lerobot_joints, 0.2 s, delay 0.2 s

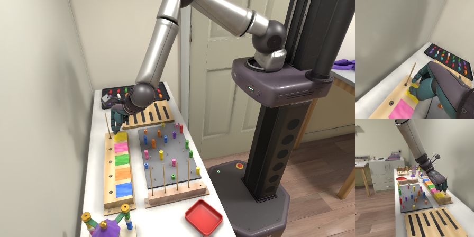R joints 15 64 33 90 80 -60 -19, 651 -25 67, 35 5 -93, 20 -98 3, 3, tips 15 34 124, 16 60 126, 6 44 73, -10 41 65, -22 39 59. Torso joints 755. Base. Camera 614 699 611, -23 -78 -59, -96 29 -1
{"j1.pos": 14.7, "j2.pos": 64.1, "j3.pos": 33.4, "j4.pos": 89.7, "j5.pos": 79.5, "j6.pos": -59.7, "j7.pos": -18.6, "grip.pos": 3, "thumb_x.pos": 15.0, "thumb_y.pos": 33.9, "thumb_z.pos": 123.9, "index_x.pos": 15.8, "index_y.pos": 59.5, "index_z.pos": 125.9, "middle_x.pos": 6.4, "middle_y.pos": 43.6, "middle_z.pos": 73.4, "ring_x.pos": -9.6, "ring_y.pos": 40.7, "ring_z.pos": 65.3, "little_x.pos": -21.5, "little_y.pos": 39.4, "little_z.pos": 59.0, "t1.pos": 754.7, "forward.pos": 0.0, "left.pos": 0.0, "turn_left.pos": 0.0}

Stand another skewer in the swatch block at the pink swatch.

{"j1.pos": 9.3, "j2.pos": 61.0, "j3.pos": 35.6, "j4.pos": 99.4, "j5.pos": 80.4, "j6.pos": -64.6, "j7.pos": -9.8, "grip.pos": 4, "thumb_x.pos": 15.0, "thumb_y.pos": 34.0, "thumb_z.pos": 124.5, "index_x.pos": 15.8, "index_y.pos": 59.4, "index_z.pos": 125.9, "middle_x.pos": 6.4, "middle_y.pos": 43.7, "middle_z.pos": 73.9, "ring_x.pos": -9.6, "ring_y.pos": 40.8, "ring_z.pos": 65.2, "little_x.pos": -21.3, "little_y.pos": 39.1, "little_z.pos": 58.8, "t1.pos": 754.7, "forward.pos": -0.1, "left.pos": 0.0, "turn_left.pos": 0.0}
